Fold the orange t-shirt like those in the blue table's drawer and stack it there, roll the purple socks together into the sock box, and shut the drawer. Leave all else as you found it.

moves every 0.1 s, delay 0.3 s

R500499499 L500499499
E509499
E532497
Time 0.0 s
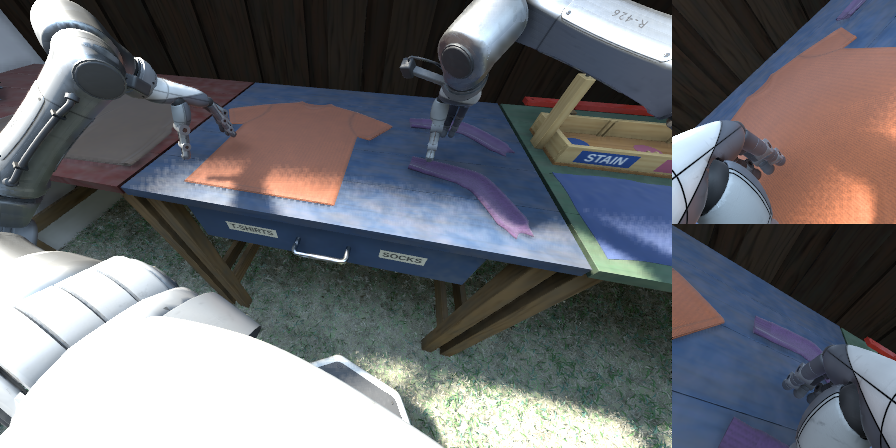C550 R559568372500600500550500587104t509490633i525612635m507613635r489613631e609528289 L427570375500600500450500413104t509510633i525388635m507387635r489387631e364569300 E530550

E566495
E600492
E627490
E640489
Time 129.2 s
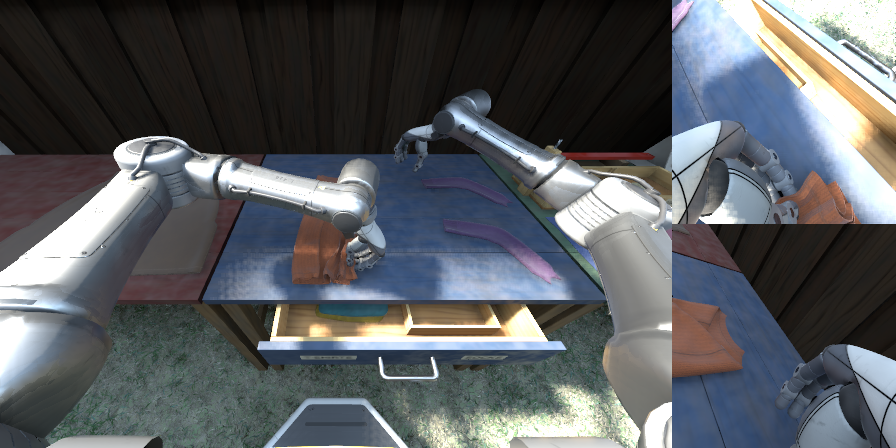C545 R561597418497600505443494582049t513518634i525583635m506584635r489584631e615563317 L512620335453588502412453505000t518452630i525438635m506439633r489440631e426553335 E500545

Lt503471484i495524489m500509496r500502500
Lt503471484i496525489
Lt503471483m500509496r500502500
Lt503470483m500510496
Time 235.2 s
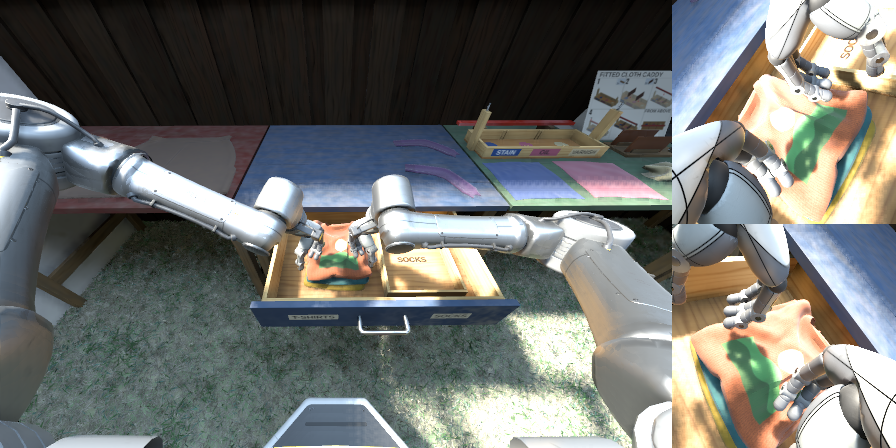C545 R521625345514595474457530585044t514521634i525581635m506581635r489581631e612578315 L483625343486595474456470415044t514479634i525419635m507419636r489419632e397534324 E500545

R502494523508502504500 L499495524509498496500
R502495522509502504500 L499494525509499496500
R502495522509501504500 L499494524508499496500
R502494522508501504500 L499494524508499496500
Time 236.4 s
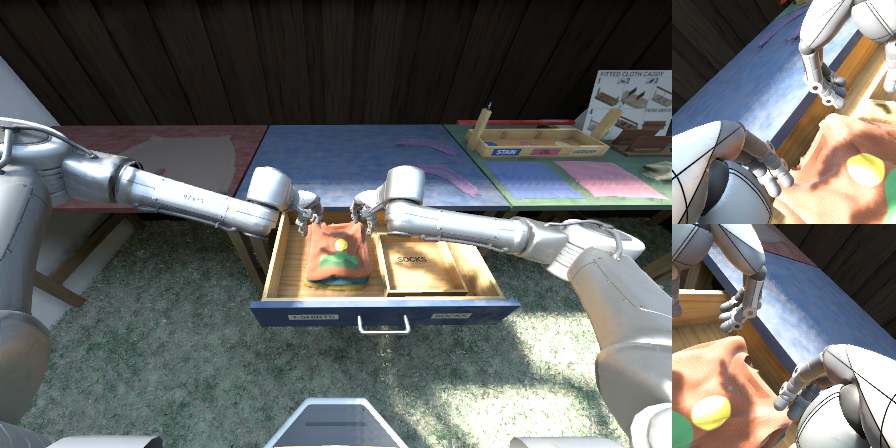C545 R522620370500600500458500591044t514521634i525581635m506581635r489581631e615581312 L483620369500600500457500410043t514479634i525419635m507419636r489419632e391540321 E500545

R497506507504500502500t502510500i500490500m500490500r500490500 L503506507504500498500t502490500i500510500m500510500r500511500
R497507508505500502500t502511500i500489500m500489500 L503506509505500498500t502489500i500511500r500506500
R496507509505500502500t500503500i499498500m500499500 L503506509505500498500t501497500i500505500m500506500r500506500
R497507508505500502500t501516496i499491498m500496499r500496500 L503507508505500498500t500497500i500504500m500505500r500504500
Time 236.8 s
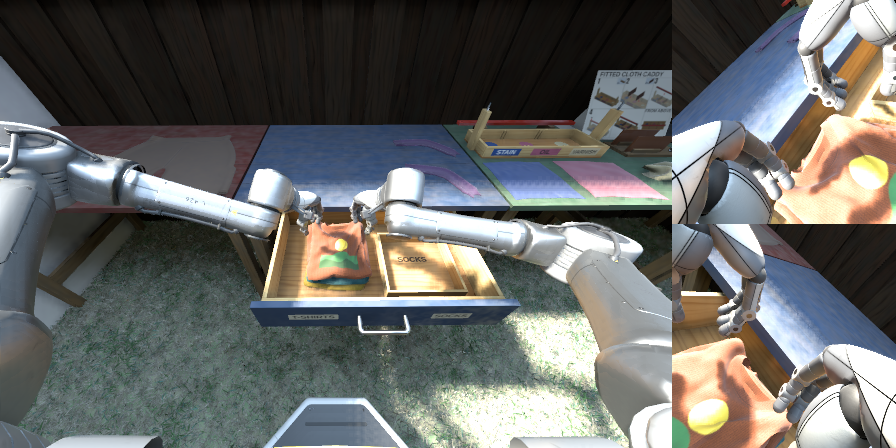C545 R522621371499600503458497591036t514525634i525577635m506576635r489576631e615582312 L483621371501600503457503410035t514475634i525424635m507424636r489424632e391542321 E500545

R497506508505500502500t500499500i500498500m500498500e497507498 L503507508504500497500t500501500i500501500m500501500
R497507508504500502500t500501500i500497500m500496500 L503507508504500497500t501492498i500505499m500502499
R497507509504500502500t500506498i499496499m500497499 L503507509505500498500t500499500i500501500m500501500
R497507509505500502500t499497501i500500501m500499500 L503507509505500498500t500499500i500501500m500501500
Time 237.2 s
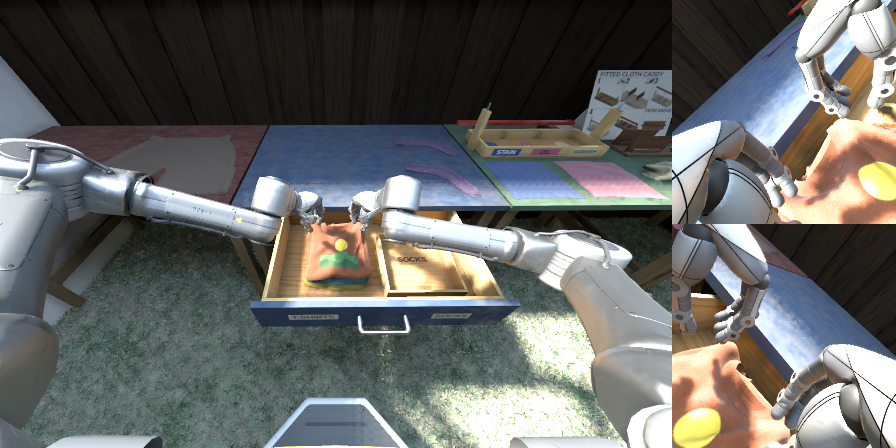C545 R520624375496600509458490590015t516537633i525567634m506570635r489569631e614586311 L485624375504600509457510410020t515468634i525432635m507432636r489432632e391548321 E500545

R498508507504500502500t499500500i500500501 L502508507504500498500t500493498i499504499m500503499
R499512505t500509497i500495498m500496499 L501512505t500501501i500499500m500500499
R500516503t500498501i500501500m500500501 L500516503t500501501m500499500
R500517503t499497501 L499518503e504513501
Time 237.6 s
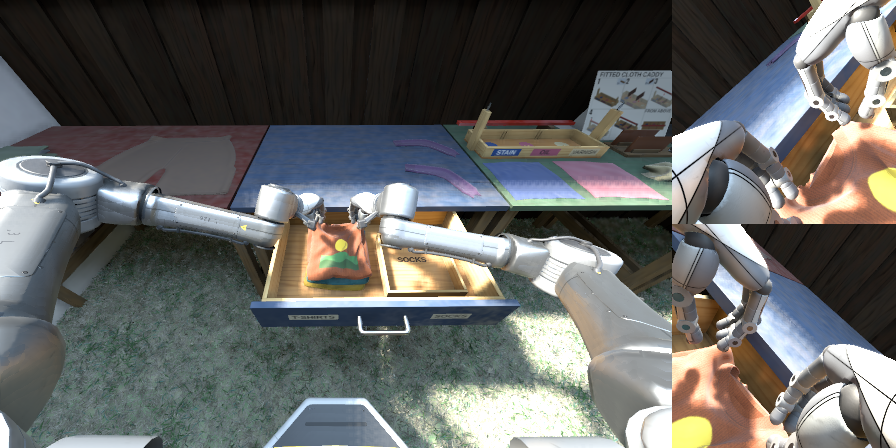C545 R519628380494599515458484589012t516537633i524565635m506567635r489568631e612590309 L486628380507599515458516411016t516466634i525434635m507433635r489433632e391555321 E500545

R501515502m500502501 L499515502m500499501
R501512502 L499511502
R502509501 L499508501
R502508501 L498508501
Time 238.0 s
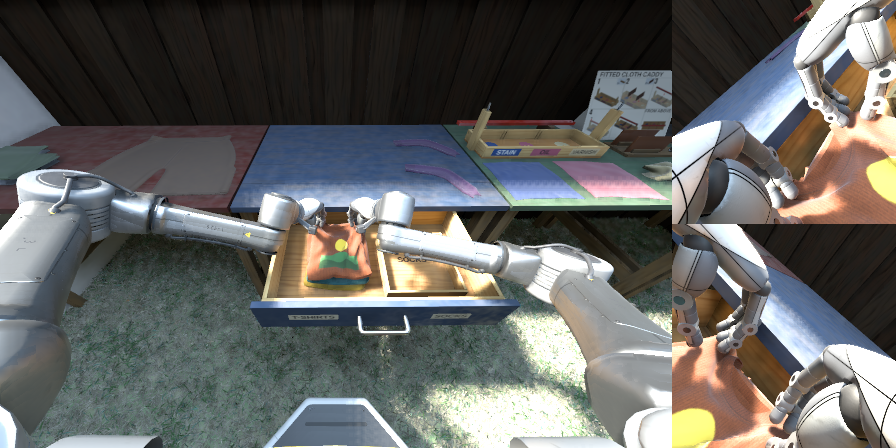C545 R519633381493599516459483589012t516537633i524565635m506566635r489568631e611594308 L486634381507598516458517411016t516465634i525433635m507433635r489433632e392560321 E500545

R502508501 L498508501
R501508501 L498508502
R501506501 L499506501
hold
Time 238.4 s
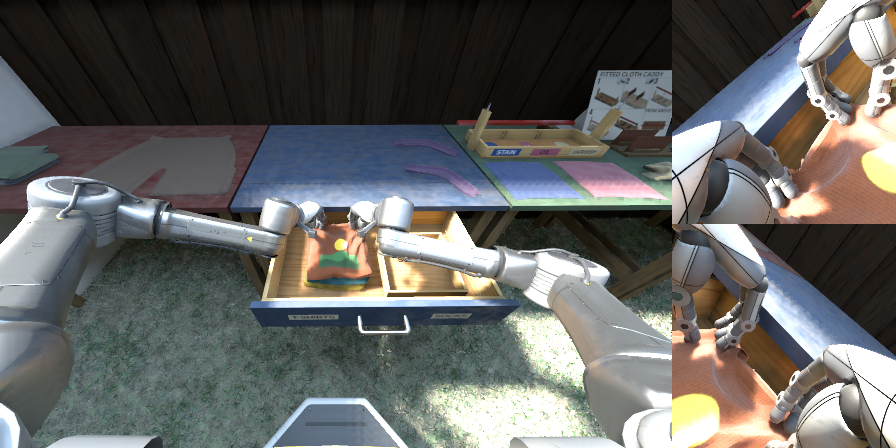C545 R520638382493599516459483589016t516534634i525567635m506566635r489568631e611596307 L485639382508598516458518411016t516466634i525433635m507433635r489433632e392563321 E500545

R501496499t500500501 L500497498
R501487496 L499488496
R501480494e505488504 L499480494
R500476493e505486505 L499476493
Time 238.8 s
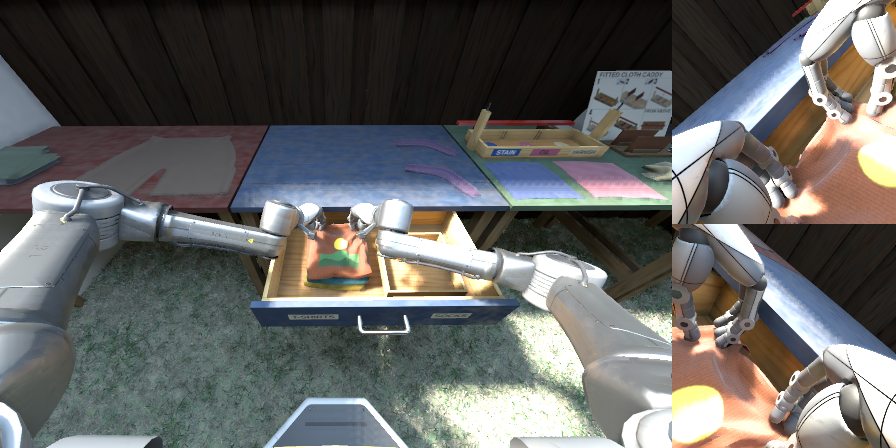C545 R520640383493599516459483589016t516535634i525567635m506566635r489568631e610597307 L485640383508598516458518411016t516465634i525433635m507433635r489433632e393565321 E500545

R500475493e504487505 L500475493
R500476494e504488505 L500476493
R502477491e505487504 L498477491499500501500e497479499
R506478485498500499500 L495479486498500501500e496477499
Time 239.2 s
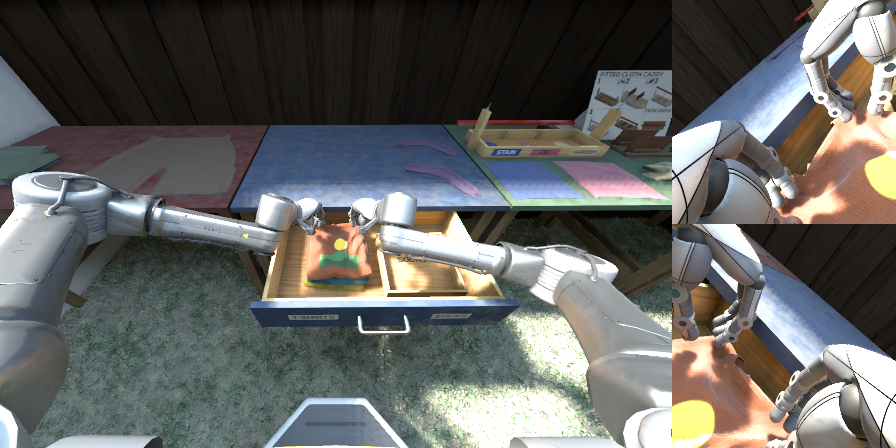C545 R520633381493598516459483589016t516534635i525567635m506566635r489568631e612594307 L485633381508598516458518411016t516465634i525433635m507433636r489433632e391561320 E500545

R510480481497500498500 L492479481497500502500
R510480480496500498500 L491480479496500502500
R510481480496500498500 L491481479496500502500
R510481480496500498500 L491481480496500502500
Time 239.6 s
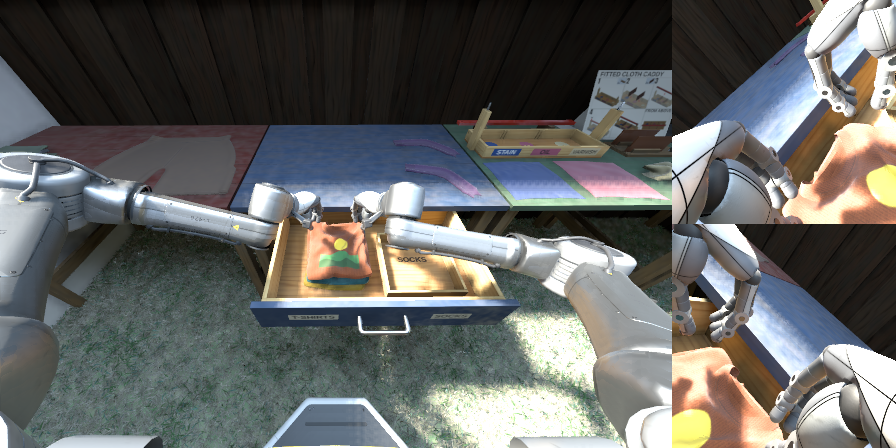C545 R522624376494599515459484590016t516534635i525567635m506566635r489568631e615588308 L483624376507599515458516411016t516465634i525433635m507433636r489433632e389552320 E500545

R508485484496500499500 L493485484496500502500
R504491491 L497491492
hold
L500500500500500500500
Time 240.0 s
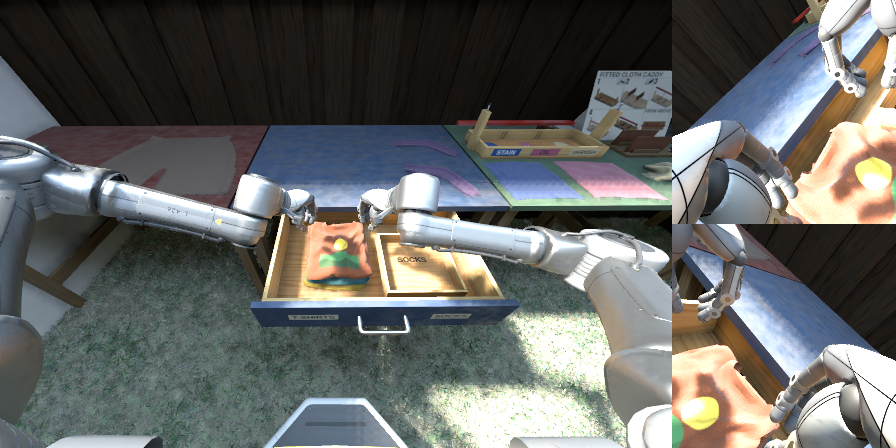C545 R526616368496599510458489590016t516534635i525567635m506566635r489568631e620582307 L479616368504599510458511410016t516465634i525433635m507433636r489433632e384544317 E500545

hold
hold
R506493503500498499500t500497499i500502500m500503500r500502500 L494493503500499500500t499504500i500497500m500497500r500497500
R513488508500497499500t499494499i500506500m500506500r500506500 L488487508500497500500t499507500i500493500m500493500r500493500
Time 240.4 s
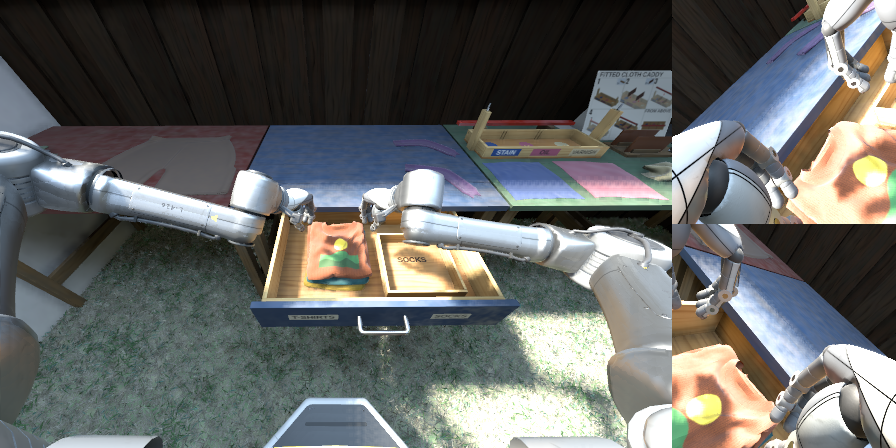C545 R527615367496600508458491591016t516534635i525567635m506566635r489568631e622580307 L479615367504600508458509410016t516465634i525433635m507433636r489433632e384541316 E500545

R519483512499496500500t499491500i500509500m500510500r500509500 L483482512499496500500t499508500i500492500m500492500r500492500
R522480514499495500500 L480480514499495500500
R525478516499495499500 L478478516499494501500e495479492
R526477516499494499500 L476478516499494501500e497478492
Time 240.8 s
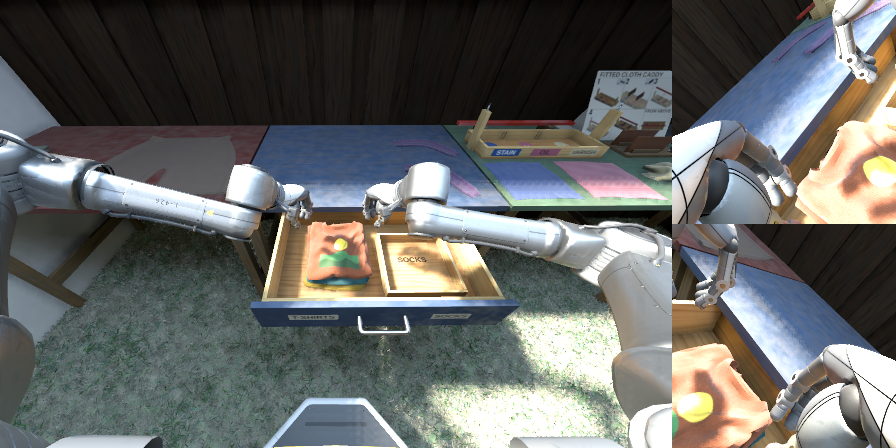C545 R529613369497600508456491590021t516532634i525569635m506569635r489570631e623577306 L477613369504600508459509409022t515469634i525430635m507430635r489430632e383540315 E500545

R526478516499494500500i500501500 L477477516499494501500
R524478515500495500500 L478478515499494500500
R521481513500496500500 L481481513499495500500
R517484511499496500500 L485485510500496501500
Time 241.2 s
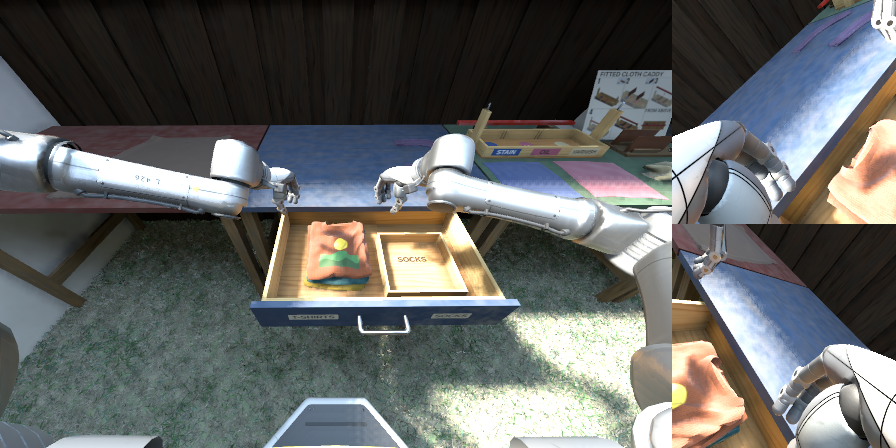C545 R539605375497600506449494586035t514525635i525576635m506577635r489577631e629567304 L468605375502600507466507406033t515474634i525425635m507424636r489424632e380531311 E500545

R510490506 L491491506500498501500
hold
hold
L500499499
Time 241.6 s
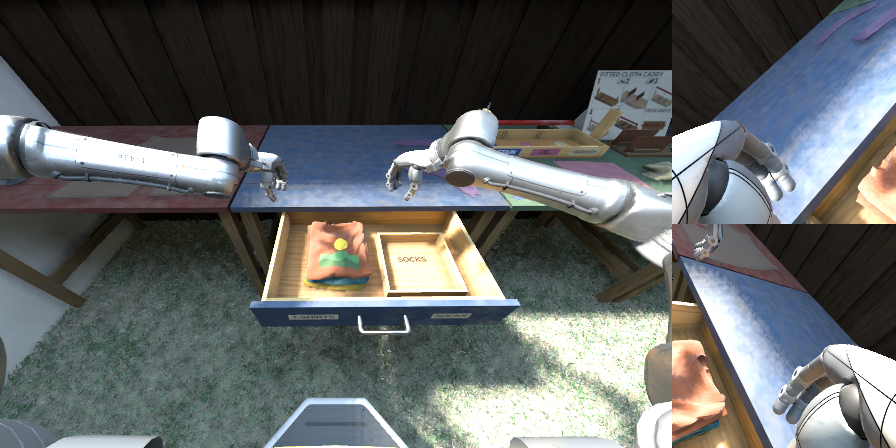C545 R548597381496600505444494582036t514525635i525577636m506577635r489577631e633559302 L460597381502600505473506404033t515474634i525425635m507424636r489424632e378525308 E500545

hold
B503497500
B507491500
B513484500
R503501501500500500500 B518477500
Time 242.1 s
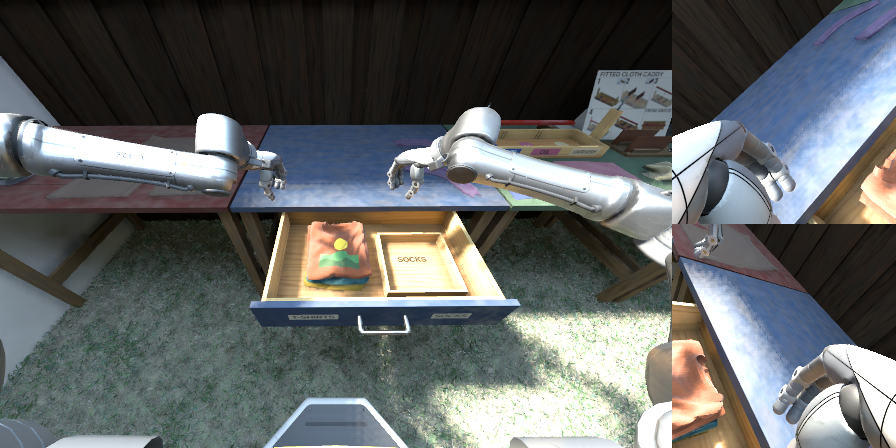C545 R549596382496600504443494582036t514525635i525577636m506577635r489577631e633558302 L459596382501600505473505404033t515474634i525425635m507424636r489424632e378525307 E500545

B524470500
B528464501
R501499499 B532459501
B536455500
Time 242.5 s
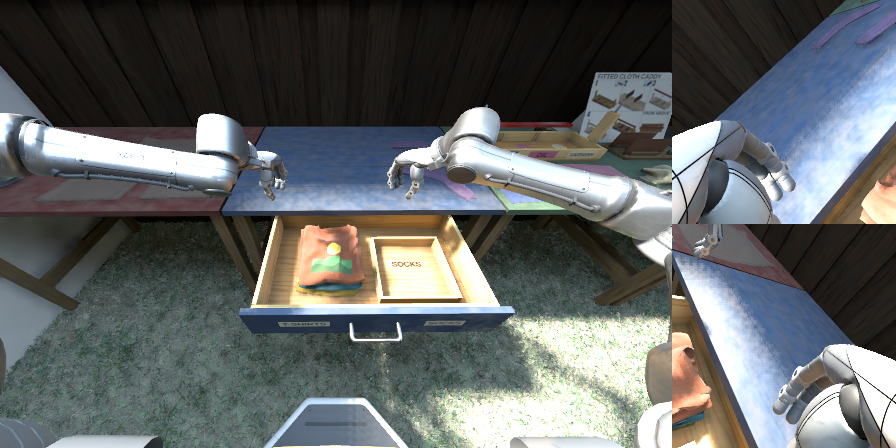C545 R549596382497600504443495582036t514525635i525577636m506577635r489577631e632558301 L459596382501600505473505404033t515474634i525425635m507424636r489424632e377525307 E500545

B540451500
B542448500
B544445500
B545443500
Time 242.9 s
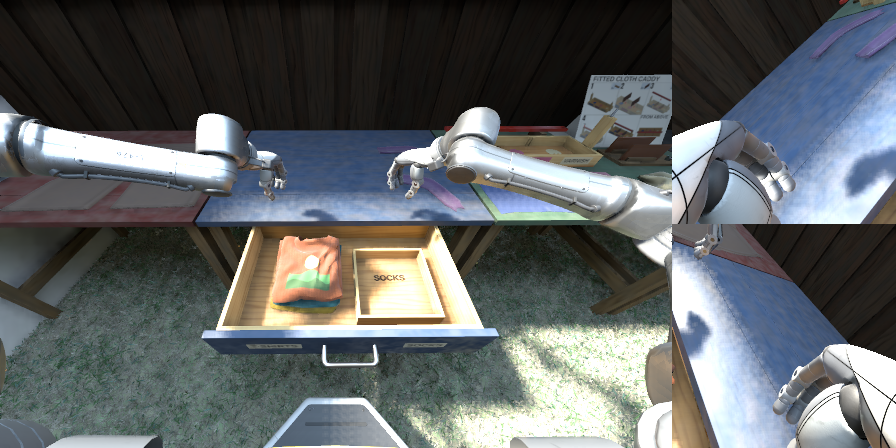C545 R549596382497600505443494582036t514525635i525577636m506577635r489577631e630558300 L459596382501600505473506404033t515474634i525425635m507424636r489424632e376525306 E500545

B546442501
B546442501
B546442500
B545444500
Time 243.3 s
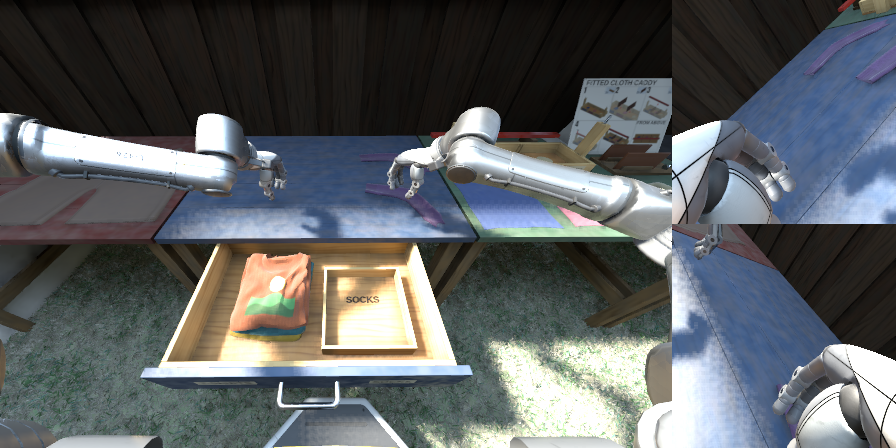C545 R549596382497600504443495582036t514525635i525577636m506577635r489577631e630558299 L459596382501600505473505404033t515474634i525425635m507424636r489424632e375525305 E500545

B543447500
B540450501
B536454501
B533459500
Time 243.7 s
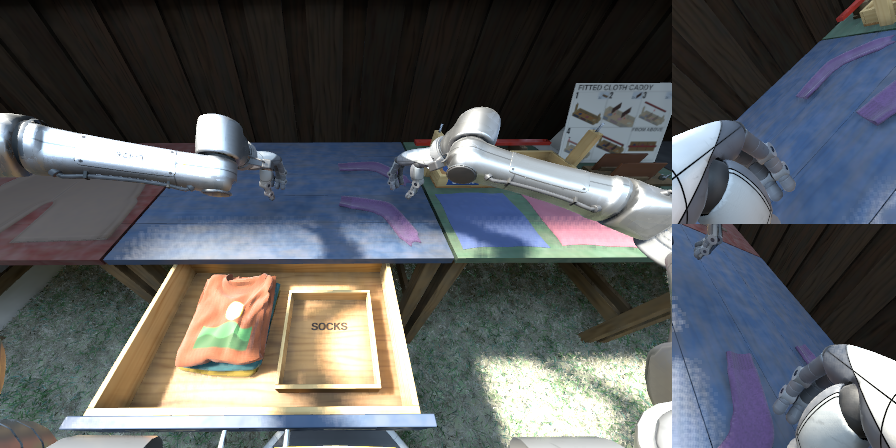C545 R549596382497600504443494582036t514525635i525577636m506577635r489577631e632558302 L459596382501600505473505404033t515474634i525425635m507424636r489424632e378525307 E500545

B529464500
B524469500
B519476500
B514483500
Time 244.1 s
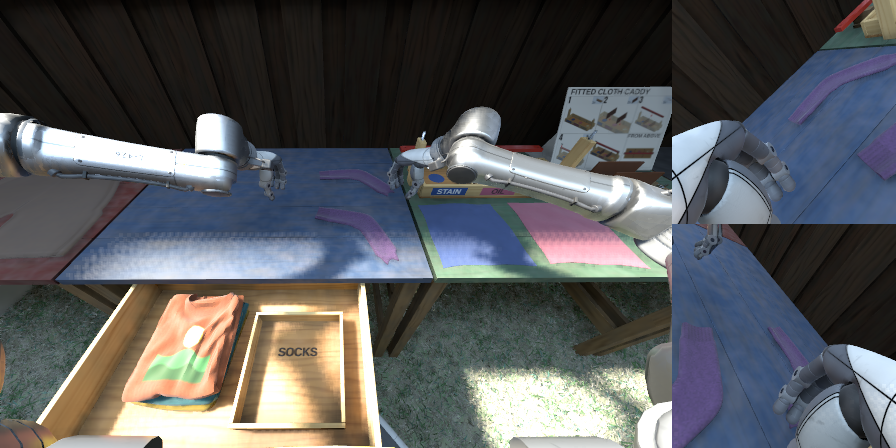C545 R549596381497600504443494582036t514525635i525577636m506577635r489577631e630558300 L459596382501600505473505404033t515474634i525425635m507424636r489424632e375525306 E500545

B508490500
hold
hold
hold
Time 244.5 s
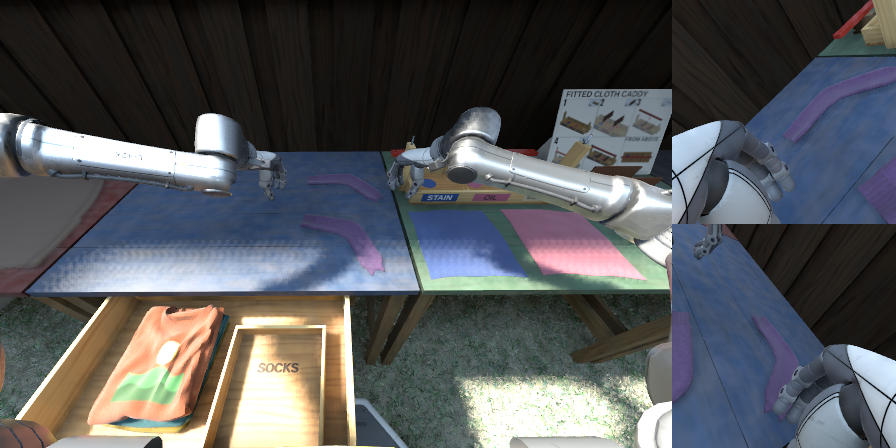C545 R548596381496600504443494582036t514525635i525577636m506577635r489577631e631558301 L459596381501600505474505404033t515474634i525425635m507424636r489424632e376525306 E500545

hold
hold
R497503505500499500500i500499500m500499500 L505502509500499500500t501496500i500502500m500503500r500504500
R493505510 L510505518500498500500i500504500m500505500
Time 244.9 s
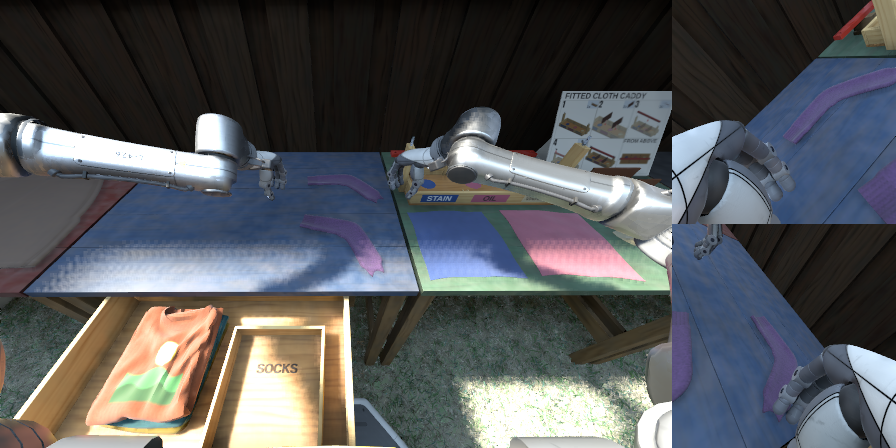C545 R549596382497600505443494582036t514525635i525577636m506577635r489577631e633558302 L459596382501600505474506404033t515474634i525425635m507424636r489424632e378525308 E500545

R490508516500498500500 L514509526500497500500
R489510519500497499500 L517511530501496500500t500496499i500501500m500501499
R488511520500497499500 L519511533501495500500t501490498i500504499m500502499
R487511521500497500500 L520511536501495500500t500499500i500501500m500501500e534512526
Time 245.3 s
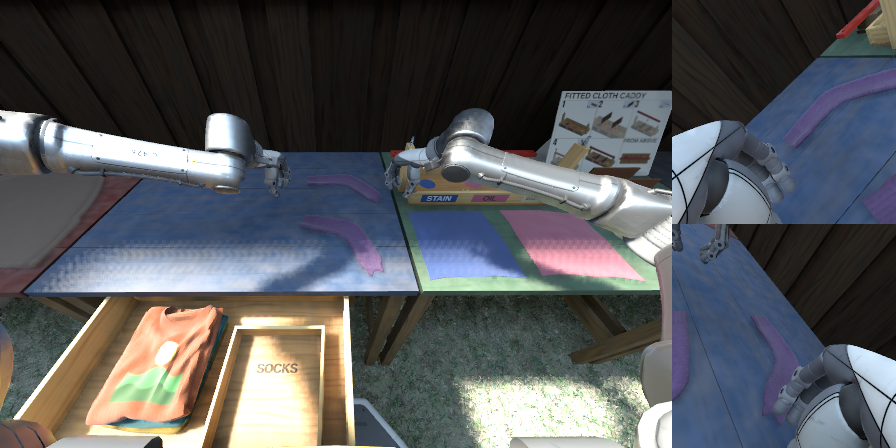C545 R547598385497600504442495581035t514525635i525576635m506576635r489577631e631559304 L462598387501600505475505403027t515471634i525427635m507428636r489428632e381526311 E500545

R486512523500497500500 L521511538502495500500t500502500e537514526
R486513523500497499500 L522512539502495500500t499505501m500500501e540514525
R486512523500497499500 L522513539502495500500
R486512522500497499500 L521511538502495500500
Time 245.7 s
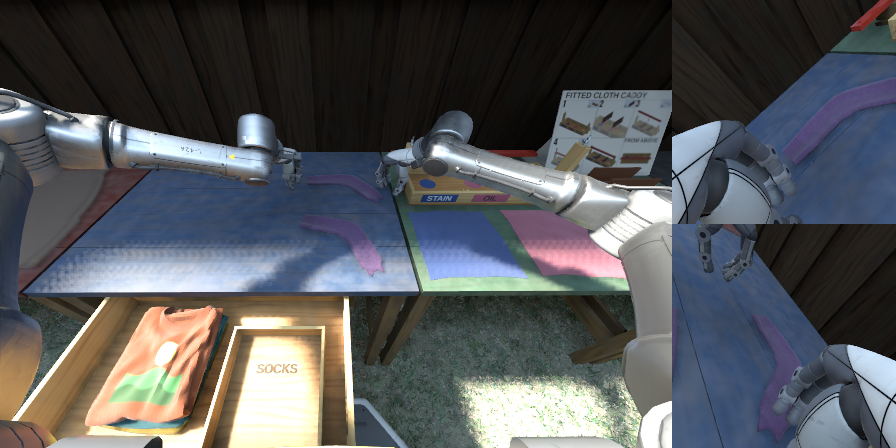C545 R543602392497600503439496579035t514525635i525576635m506576635r489577631e624562310 L468603399501600504481505402018t516464633i525430635m507430635r489428632e392531320 E500545

R487511521500498500500 L519511535502495500500
R488510519500498500500 L518510532502496500500
R490509516500498500500 L516509527502496500500
R491507513501498499500 L513506522
